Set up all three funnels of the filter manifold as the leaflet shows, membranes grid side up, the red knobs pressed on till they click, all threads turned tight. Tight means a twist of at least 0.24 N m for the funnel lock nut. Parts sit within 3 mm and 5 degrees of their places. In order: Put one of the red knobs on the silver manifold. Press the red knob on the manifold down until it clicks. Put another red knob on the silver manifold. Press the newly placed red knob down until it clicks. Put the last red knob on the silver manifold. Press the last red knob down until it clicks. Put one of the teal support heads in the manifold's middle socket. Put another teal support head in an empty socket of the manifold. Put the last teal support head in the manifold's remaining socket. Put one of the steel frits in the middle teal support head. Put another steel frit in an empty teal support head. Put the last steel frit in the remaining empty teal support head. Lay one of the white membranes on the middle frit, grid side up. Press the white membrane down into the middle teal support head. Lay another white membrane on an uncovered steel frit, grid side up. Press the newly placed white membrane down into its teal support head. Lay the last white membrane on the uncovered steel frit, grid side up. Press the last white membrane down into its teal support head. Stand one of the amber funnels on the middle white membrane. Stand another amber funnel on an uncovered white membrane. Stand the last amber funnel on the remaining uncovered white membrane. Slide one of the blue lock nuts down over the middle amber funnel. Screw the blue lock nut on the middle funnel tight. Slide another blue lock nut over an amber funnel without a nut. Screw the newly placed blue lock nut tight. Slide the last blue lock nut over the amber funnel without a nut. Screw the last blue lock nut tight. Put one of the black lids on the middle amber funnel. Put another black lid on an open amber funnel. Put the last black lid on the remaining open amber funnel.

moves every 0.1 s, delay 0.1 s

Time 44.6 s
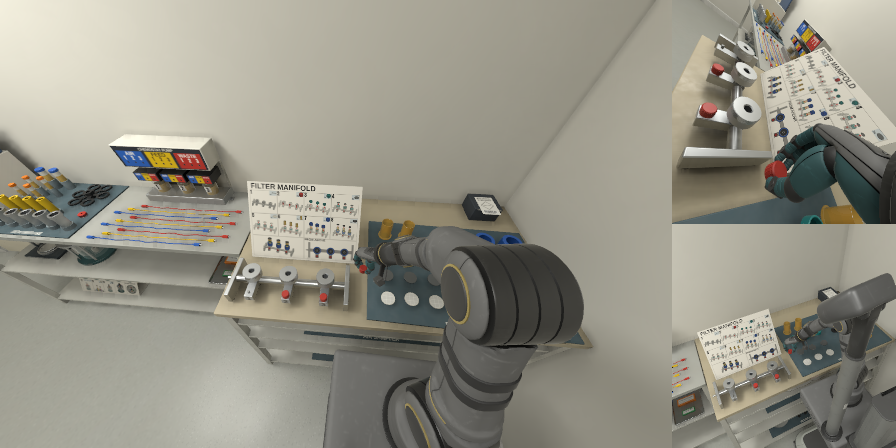C547 R524654346500600500433499574018t512524604i518555605m504555605e541550274

hold
R478499499500493500500
R455499499500486500500
R436499497500481500500
R430499496500479500500e479506509
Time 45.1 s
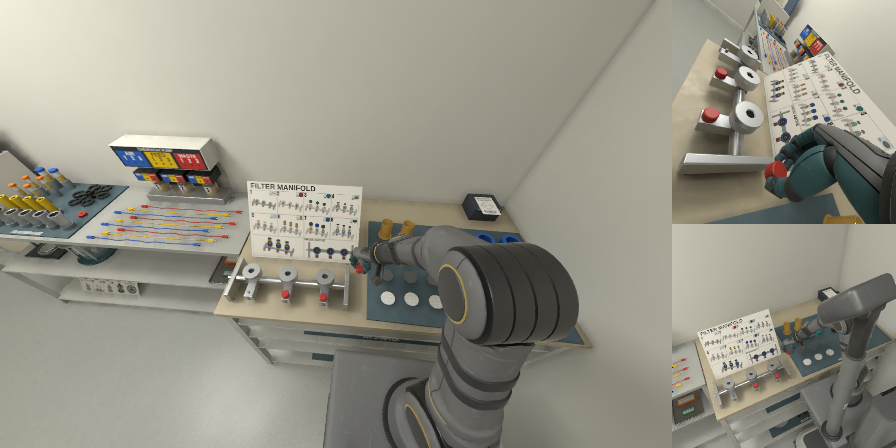C547 R513654346500600500425500566018t512524604i518555605m504554605e539551276

R429499495500479500500
R429498494500479500500
R429498493500479500500
R430498491500479501500
R430498491500478501500
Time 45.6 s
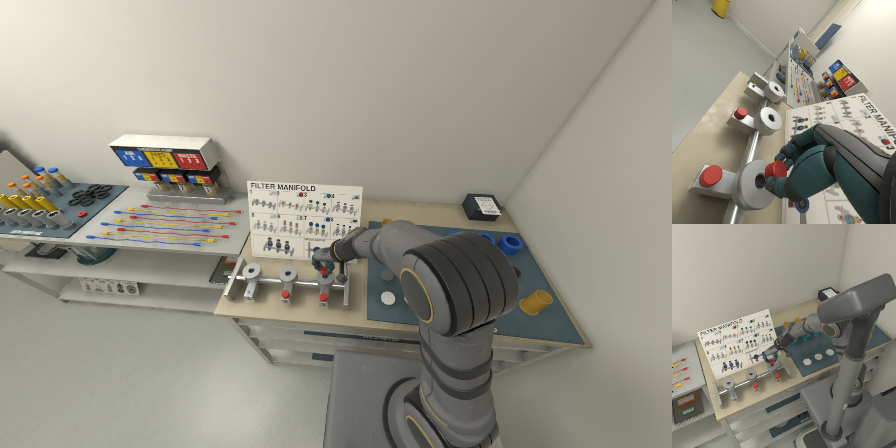C547 R486653343501600500410500544018t512524604i518555605m504554605e530554280

R430499491500479501500
R430499491500478500500
R430499490500479500500
R430498490500479501500
R430500490500479501500t501505499i500498500e464529512
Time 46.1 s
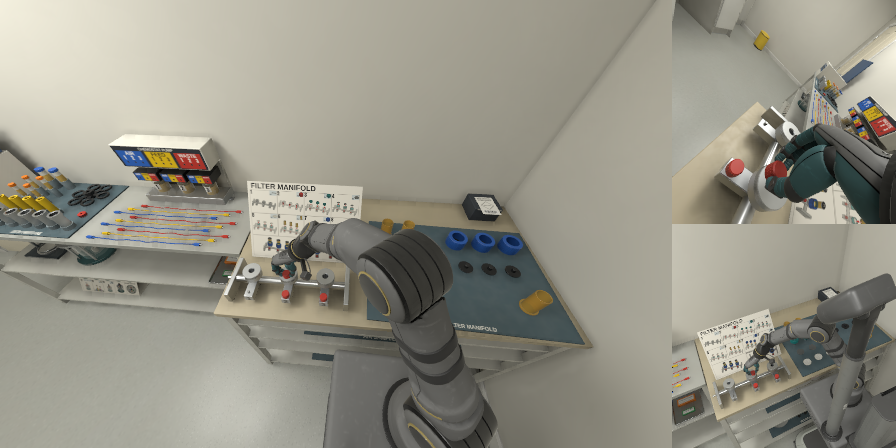C547 R454653339501600500401501511018t512524604i518555605m504554605e518562286

R432504491500479501500e462534512
R437510492500481500500t501506498i500497499m500497499
R452517493500485501500t500507498i500496499
R469520496500491501500
R486516498
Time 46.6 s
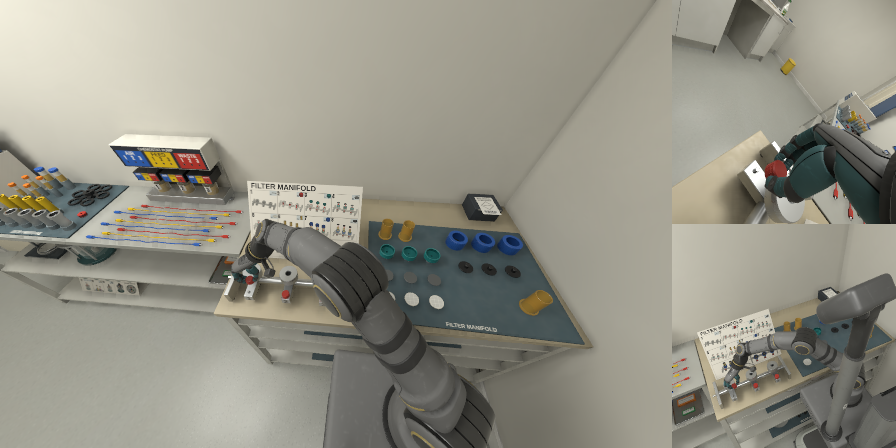C547 R432657336501600500401501488018t513524604i518555605m504554605e505576291

R494509499t500505499
R499503500t500504499i500497499
hold
hold
hold
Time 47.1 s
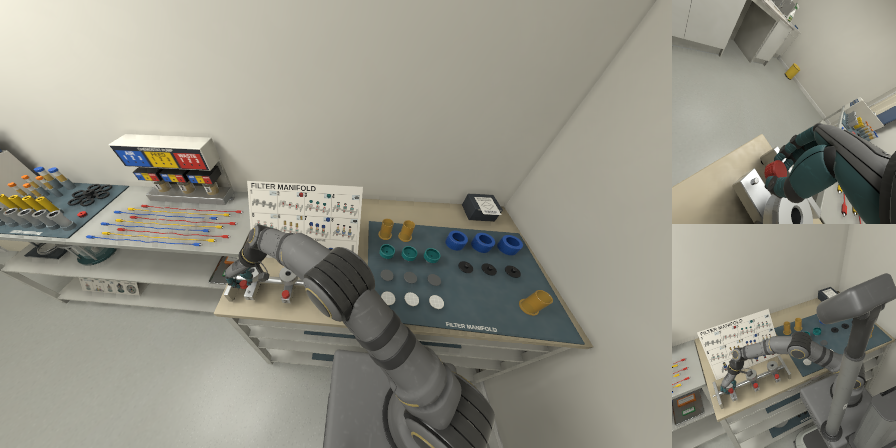C547 R429660335500600500401500486018t513524604i518554605m504554605e504578292

hold
hold
hold
R502506500
R503513499
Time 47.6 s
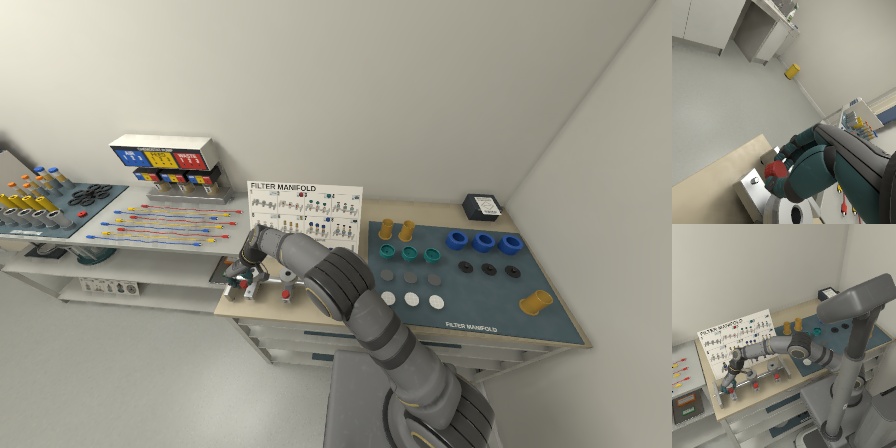C547 R429660335500600500401500486018t513524604i518554605m504554605e504578292

R503519499
R502519499
R502517500
R501514501
R501513500
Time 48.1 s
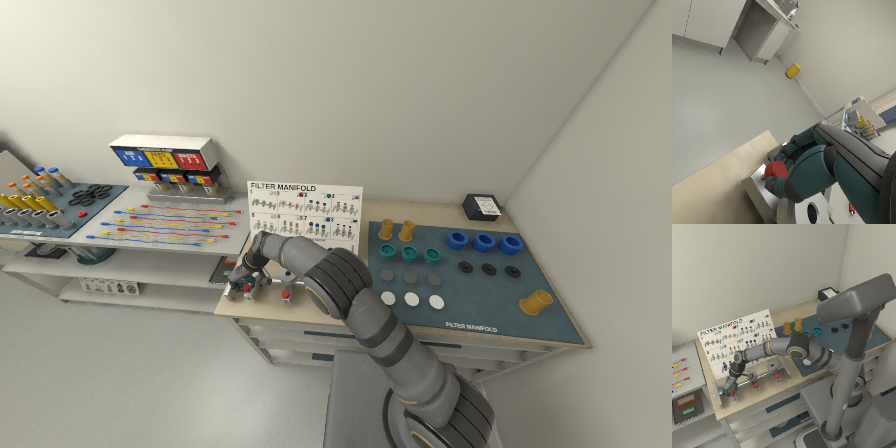C547 R430667335500600500401500486018t513524604i518554605m504554605e503581294

R501511500
R501508500
hold
hold
hold
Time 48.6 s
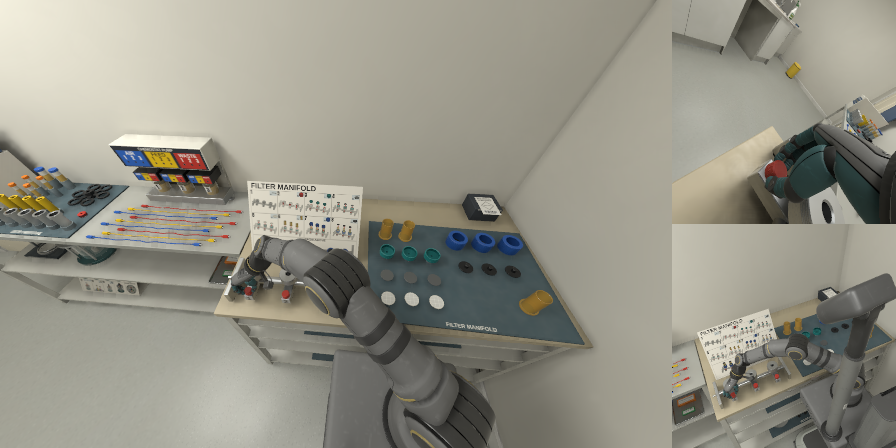C547 R430671335500600500401500486018t513524604i518555605m504554605e503583295

R501499500t500504500i500498500m500498500
Rt500501500i500499500m500499500
R501498500t500499500i500501500m500501500
R501497500t500499500
R501490500t500498500i500502500m500502500
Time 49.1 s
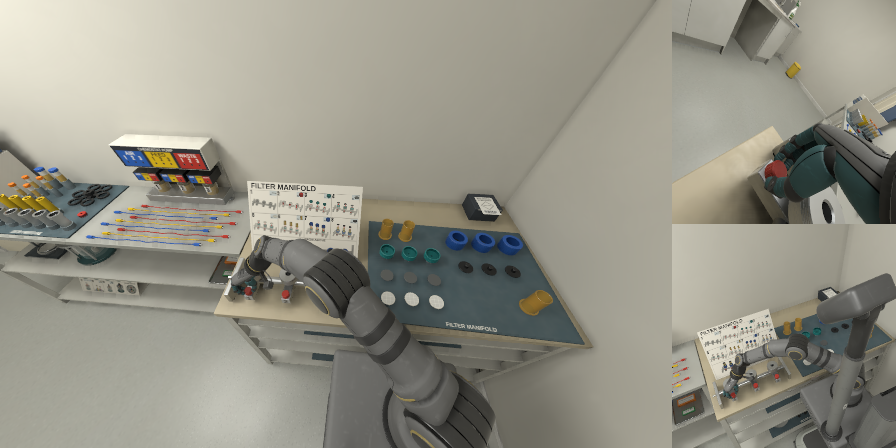C547 R430671335500600500401500486020t513523604i518556605m503555605e503583294

R499484500t500497500i500503500m500503500
R490485499t500494500i500506500m500506500
R481490498m500506500
R480499497500499500500t500496500
R485504498i499502500
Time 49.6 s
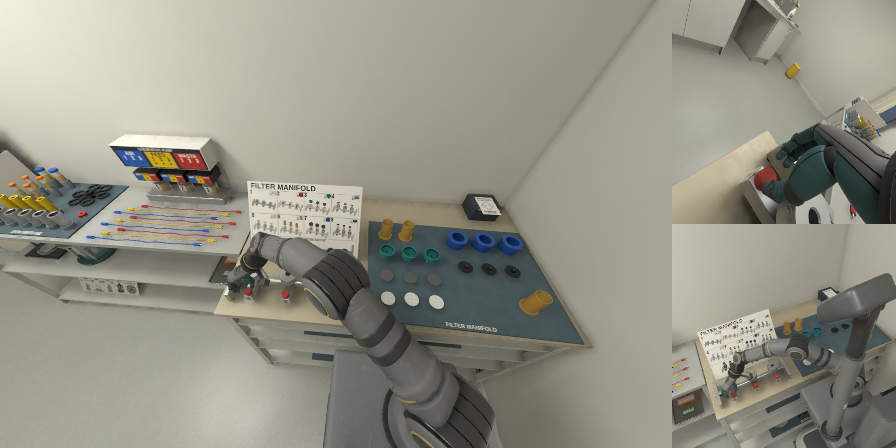C547 R426666335500600500401500486032t513517605i518562605m503562605e501584293

R492508499m500501500
R497511500
R500513501
R501516501
R502517501
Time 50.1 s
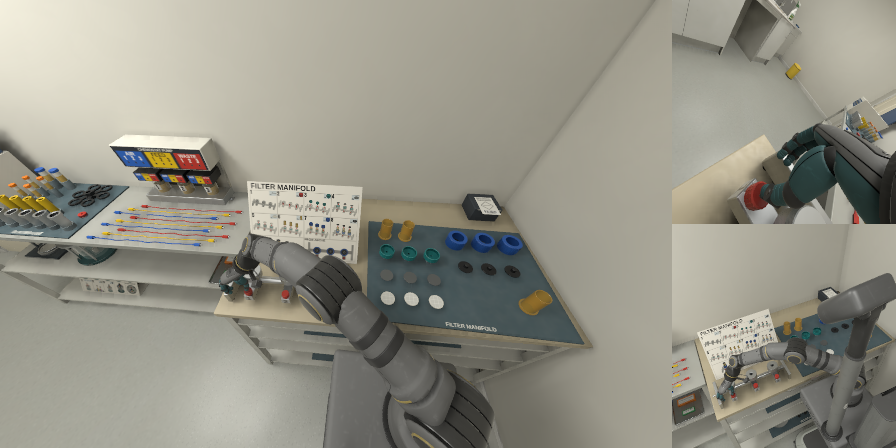C547 R422668335500600500401500485037t513514604i517563605m503563605e499587294

Rt499502500
hold
R501515500t499502501
Rt499502501
Rt499503501
